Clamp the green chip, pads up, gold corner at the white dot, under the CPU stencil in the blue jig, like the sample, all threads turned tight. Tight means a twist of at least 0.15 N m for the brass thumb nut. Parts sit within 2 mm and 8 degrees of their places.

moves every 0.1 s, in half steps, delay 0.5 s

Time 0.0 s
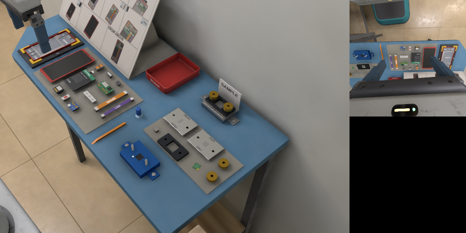C550 R419636424500600500431500572110e392562337

hold
R512504493
R530510480
R552516466500502500500
R570522454
R581528448500502500500
R587528446
R586528445
R586528445499502498500
R588530443
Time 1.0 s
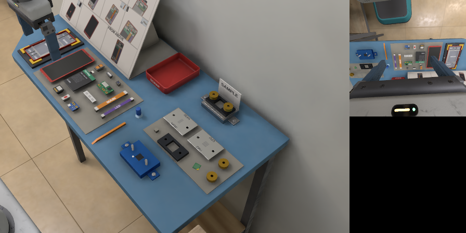C550 R427638419500600500431500573110e392562336

R589530445499502498500
R589528445
R589528445499502498500
R588528443499504498500
R588530443
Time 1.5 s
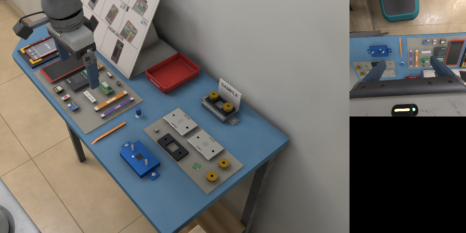C550 R450646405500600500432499574110e393562336

R586528445
R586528447499502498500
R575524453
R561520464
R542514476500502497500
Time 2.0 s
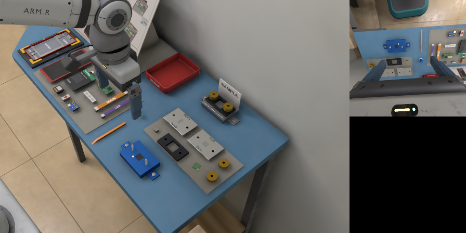C550 R473654391499600500434500575110e400562341

R525508486
R510502493
R503500498500500500500
hold
hold
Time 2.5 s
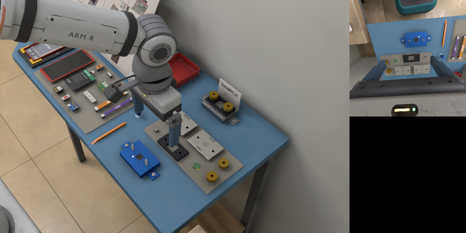C550 R493660378500600500435500576110e415565344

R502502499498500501460
R514514499497494502460
R530530500495488504460
R544544499495482506460
R550554500495478506460
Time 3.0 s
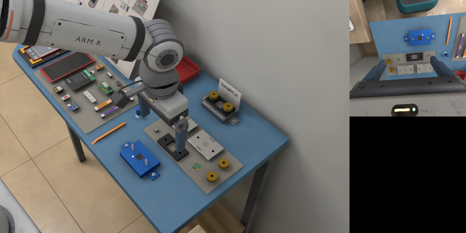C550 R494661378500600500435500576110e416565344

R552558498492478506460
R549560498492476506460
R543564497492478506460
R539566498492480503466
R527560499494484502500
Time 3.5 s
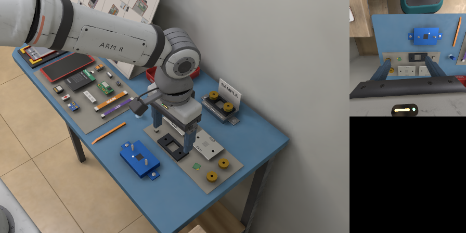C550 R501668377496600497428500569080e424568347

R517550499497488502500
R509532498
R504518499
R500506500
hold
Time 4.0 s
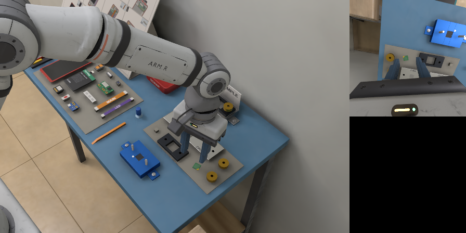C550 R513685377493599488416500554035e442577354

hold
hold
R499508498
R499516498499498498500
R497520500
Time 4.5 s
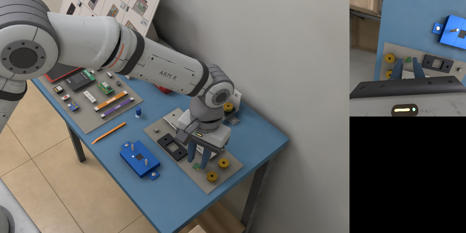C550 R514691377492599487414500551024e447581356

R498520501500500500500
R500516500
R502510499
hold
hold
R500504500500500500487
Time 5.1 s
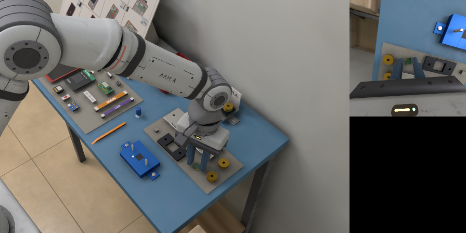C550 R514694377493599487413500550024e448582356

hold
hold
hold
R498494501500502500500
R497474500500508500495
R491454502500524497500
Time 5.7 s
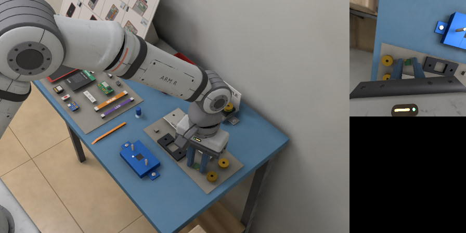C550 R514695377493599487414500550022e449583357

R480448503502546496500
R468458507501564494500
R456472508500578493500
R447484510498586491500
R443492511497592492500
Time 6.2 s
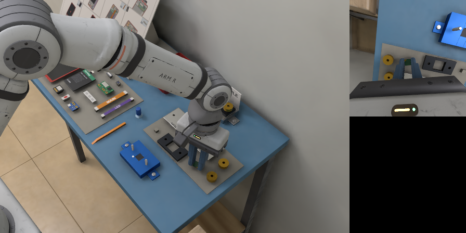C550 R514692377493599487416501554015e448582356

R443498508497596492500
R443500508494596492500
R443500508492594493500
R442500509492590496500
R443500508493582498500
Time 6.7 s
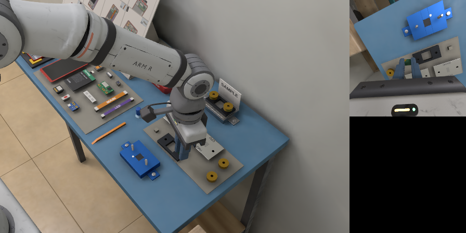C550 R502684379493599493476506597015e435573353

R443502508493572498500
R452514506494554499500
R468528504497530500500
R484532502500514500500
R493524500
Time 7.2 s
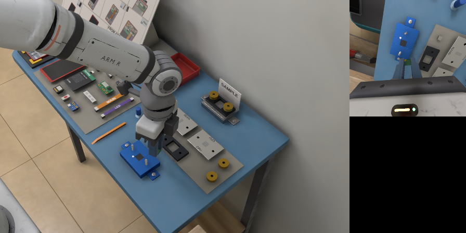C550 R487684381493599492555511583015e426569352

R497514500
hold
hold
hold
R500502500
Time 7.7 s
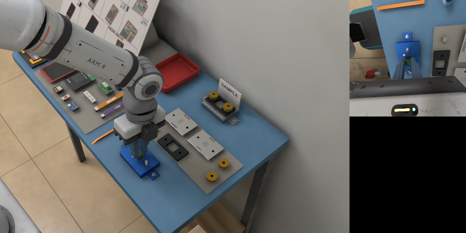C550 R479689382491599492576512564015e424569353

R501506502
R501508502
R501506502
R500504503
R499502506
R499502506508500491500
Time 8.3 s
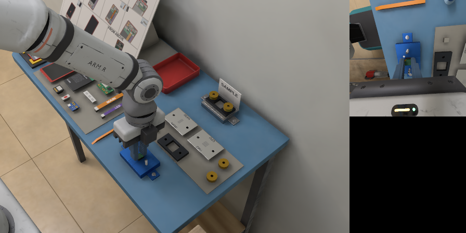C550 R479691382491599492576512564015e425569353

R498504501515500483500
R498502501513500485500
hold
hold
R498500501500500500510
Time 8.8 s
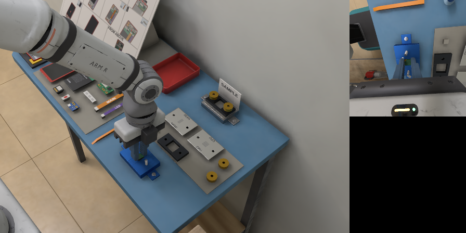C550 R479692383492599493576511564015e426570354

R498500501500500500507
hold
hold
R500498500
R502490499
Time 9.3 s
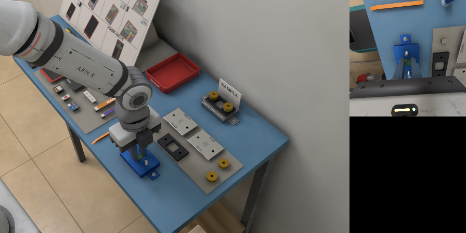C550 R479693383500600500576500565015e422568351

R502480499
R500470500
R500464500
R500474500
hold
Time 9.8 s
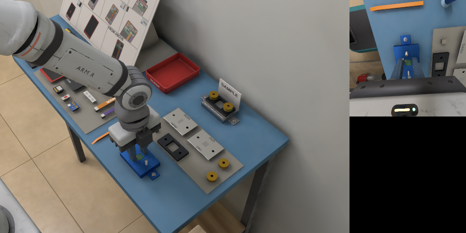C550 R479692383500600500576500565022e422568351

hold
hold
R521492504500476500540
R548486511501450502540
R575490516501430502540
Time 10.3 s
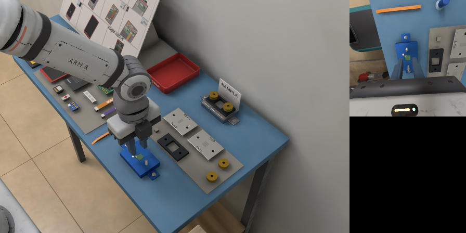C550 R479685383500600500576500565022e418566349

R590498519500416500540
R598500523500404500540
R599500525500398500536
R600504522502398499500
R594510521502402499500
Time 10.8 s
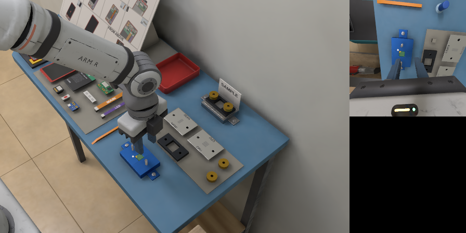C550 R488684385500600500553500585042e423568351

R575524516502414499500
R551534511502430499500
R526532505500456497500
R510520503499480498500
R498508501
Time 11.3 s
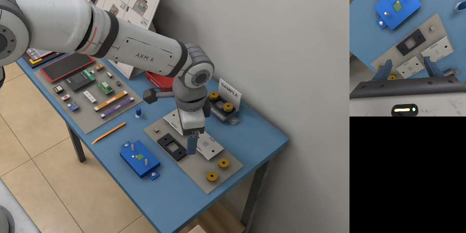C550 R511684391499600500475500597083e438576356

hold
R499500498502500499500
hold
R500500500500500500500
hold
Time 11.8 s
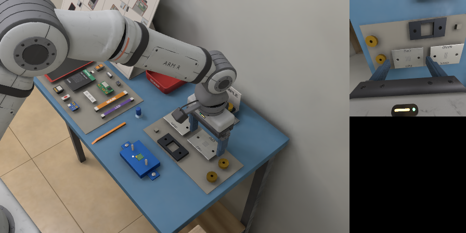C550 R521691393500600499436500576087e449584360

R498506501
R500510500
R500514500
R500514500
R499510498
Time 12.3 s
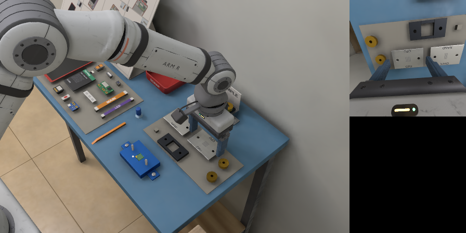C550 R521691393500600500435500576087e449584360

hold
hold
hold
R500498500500498500488
hold
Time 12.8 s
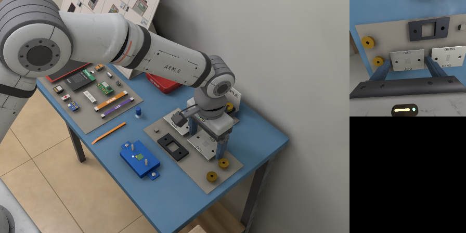C550 R521694393500600500435500576087e450585361

R500500500500500500500
hold
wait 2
R498486501500500500496
R496464501
R475450494
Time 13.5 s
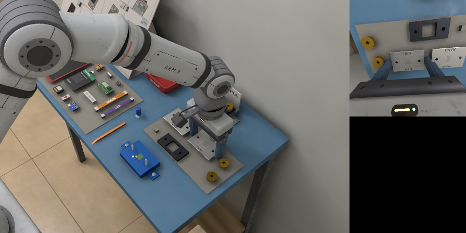C550 R521694393500600500435500576080e450585361

R439454483
R409468476
R394484473
R390496471
R391500472
R402502474
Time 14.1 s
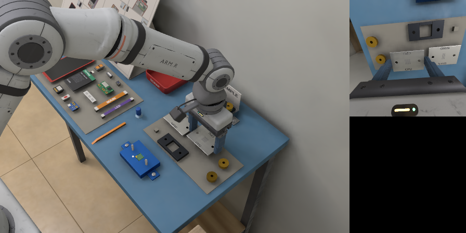C550 R519688393500600500435500576079e446582359

R421506479500502503500
R446510486
R471512492
R488508497
R497504500
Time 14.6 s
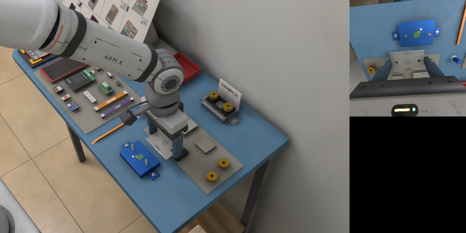C550 R492684386500600500435500576079e426569352

hold
hold
R500504500
R500508500499498498500
R500510500
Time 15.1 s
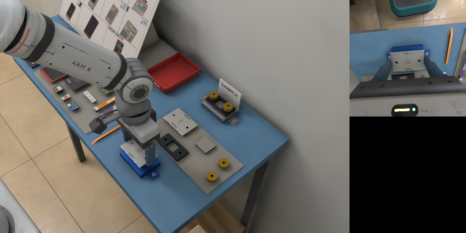C550 R479686382499600500436500577079e419566349

R500508500
hold
R500502500
hold
hold
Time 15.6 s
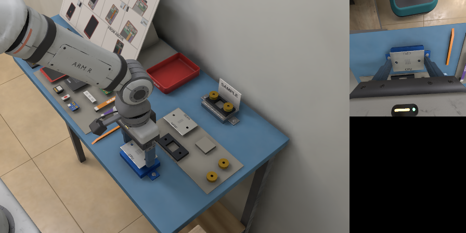C550 R479688382500600499435501576079e419567350

R500508500
R500514500
R500516500
R500514500
R500510500
R500506500
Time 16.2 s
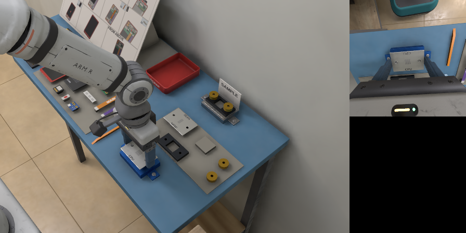C550 R479689382500600499435501576079e420567350

hold
hold
hold
R500500500500500500510
R500500500500500500508
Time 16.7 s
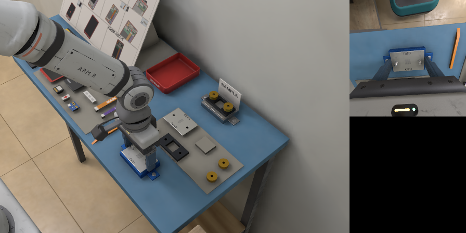C550 R480693382500600499435501576079e422568351

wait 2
R500488500
R500468500
R516456508
R549458521
R574476532501498502500
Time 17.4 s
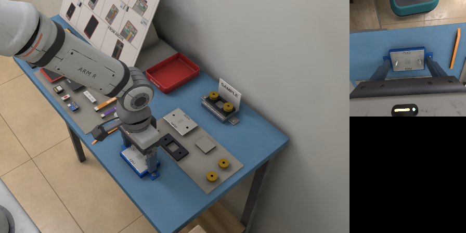C550 R480693382500600499435501576087e422568351

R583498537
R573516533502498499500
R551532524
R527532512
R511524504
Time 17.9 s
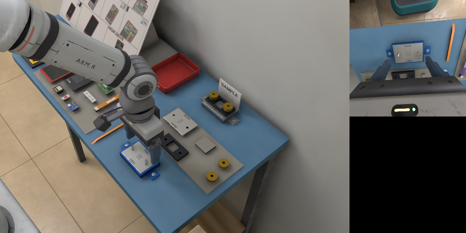C550 R484685384500600499435501576087e421567350

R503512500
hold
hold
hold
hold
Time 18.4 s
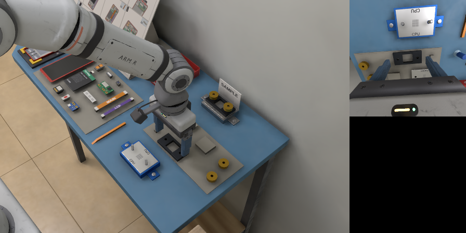C550 R500689392500600500434500575087e435574357

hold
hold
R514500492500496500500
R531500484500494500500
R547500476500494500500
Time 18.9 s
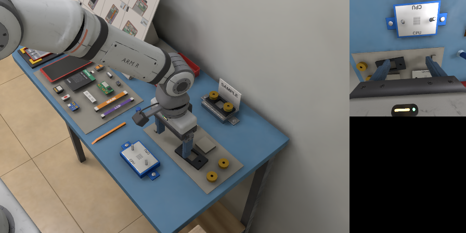C550 R500691392500600500434500575087e436575357

R554500472500494500500
R549500475500494500500
R537500482500494500500
R522500489499494498500
R512500493499494498500
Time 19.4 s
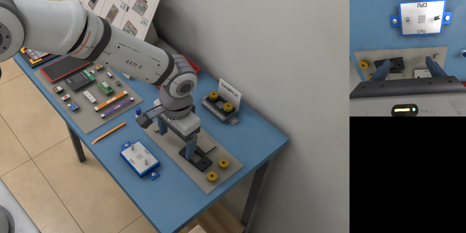C550 R503691390500600500432500574087e437575357

hold
hold
hold
R499506498
R499514498
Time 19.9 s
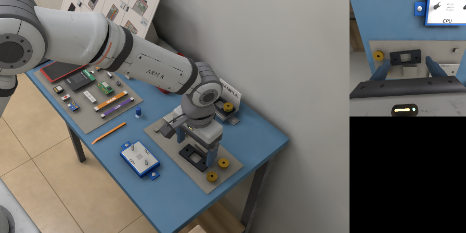C550 R514691385500600500428500570087e444579355

R499520498
R500522500
R500514500
hold
hold
hold
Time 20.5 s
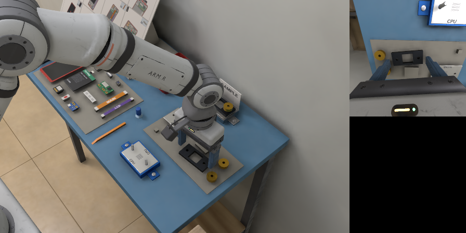C550 R514692384500600500427500569087e445579356

hold
R500500500500500500489
hold
hold
hold
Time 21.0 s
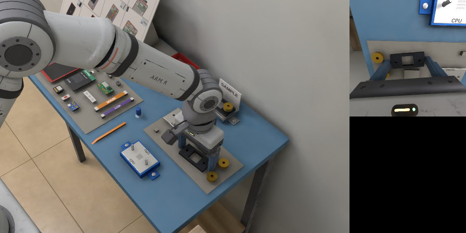C550 R514695384500600500427500569087e446580356

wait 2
R500488500500500500496
R499468498
R484450499500502500500
R456444498500504500500
R429454499500506500500
R409474496500508500500
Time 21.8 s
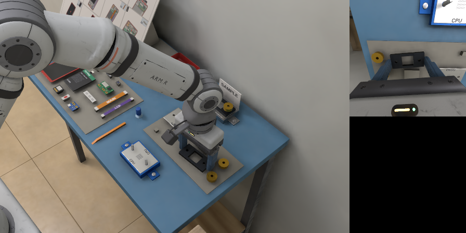C550 R514695384500600500427500569079e446580356

R404492495500508503500
R402500497500508503500
R415502497500508500500
R433504498500508500500
R456506498
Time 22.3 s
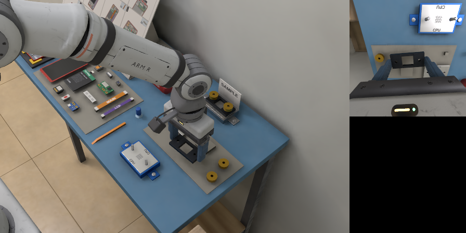C550 R506684384501600500429501571079e435574353

R476508498
R490506500
hold
R500502500
hold
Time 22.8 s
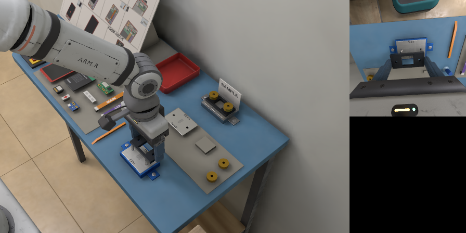C550 R483684383501600500435501576079e419567349

hold
R500504500
R500508500
R500510500
R500510500
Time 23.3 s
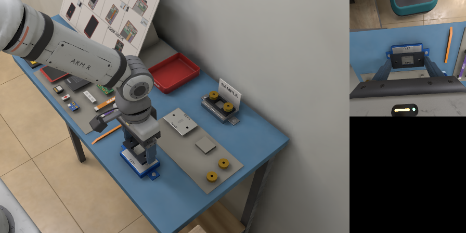C550 R480686383500600500435500576079e418566349

hold
hold
hold
R500506500
R500514500
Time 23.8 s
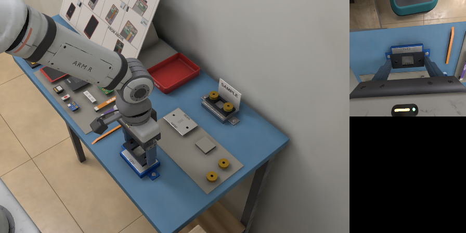C550 R480687383500600500435500576079e419567349

R500518500
R500514500
R500510500
R500506500
hold
hold
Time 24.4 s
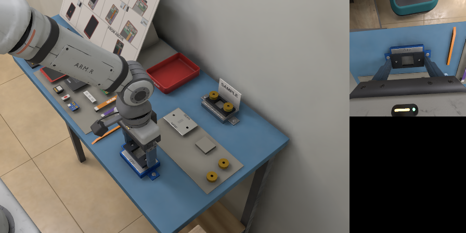C550 R480689383500600500435500576079e421567350

R499500498500500500510
R499500498500500500508
hold
hold
R500498500
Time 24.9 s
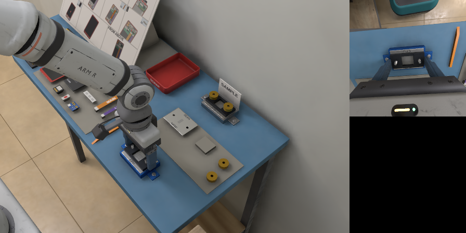C550 R480692383500600500435500576079e422568351

R500490500
R500480500
R500466500
R501462502
R500474500
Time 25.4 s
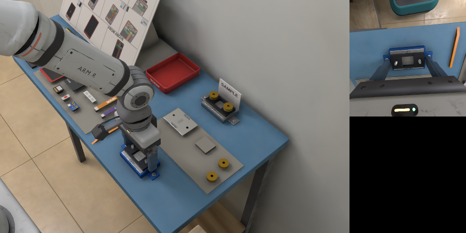C550 R480692383500600500435500576087e422568351

R500490500
hold
hold
R522498493500500500460
R548494484500500500460
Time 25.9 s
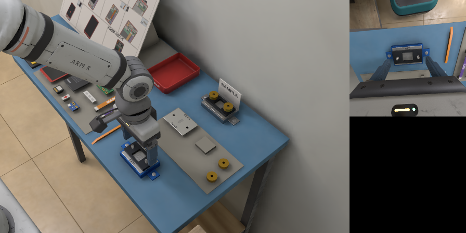C550 R480685383500600500435500576087e418566349

R576496475500500500460
R593498470500500500461
R603500467
R606500464
R605502466
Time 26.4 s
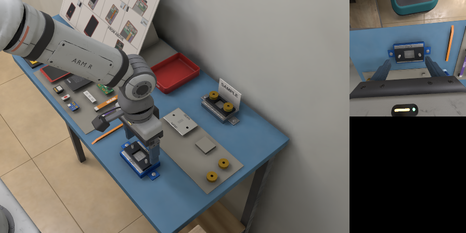C550 R483684382500600500435500576080e419566349

R599508468
R576522475
R549532482
R524530492
R509520498
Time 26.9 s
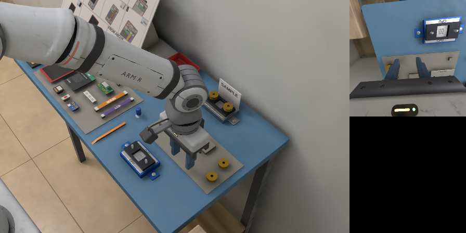C550 R508684374500600500435500576037e434572349

hold
hold
hold
R498508501
R498516501
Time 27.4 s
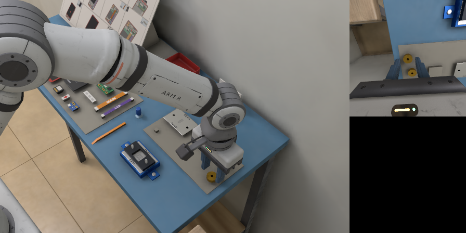C550 R523690369500600500435500576037e448580349

R497522500
R499520498
R500514500
hold
hold
hold
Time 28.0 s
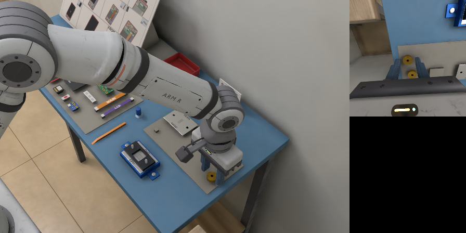C550 R523692369500600500435500576037e449581349

R500500500500502500483
hold
hold
hold
hold
hold
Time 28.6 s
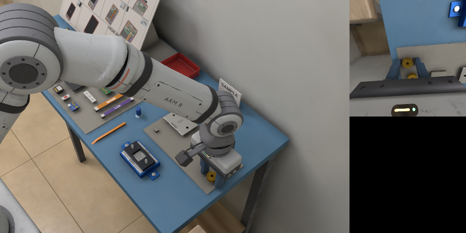C550 R523695369500600500435500576037e450582350

R499486498
R497462500500498500494
R481446505500492500500
R448444512500484500500
R418458517501476502500
